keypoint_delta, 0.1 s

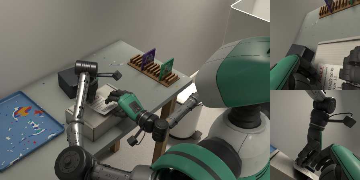R -25 783 850, -59 59 56, -44 -81 40, 25, tips 15 24 124, 21 64 125, 5 64 125, -12 65 121, -27 67 109. L -103 797 901, -5 100 -8, 1 -8 -100, 6, tips 15 -36 125, 21 -56 125, 4 -58 125, -13 -58 122, -28 -60 109. Base. Camera 1732, 5 63 77, 100 -8 0

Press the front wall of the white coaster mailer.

R520500488497497500500504496t500505500i500500500m500500500r500499500l500500500 L499505501501499493501500502t500500500i500492502m500500499r500500500l500499500 B500500500
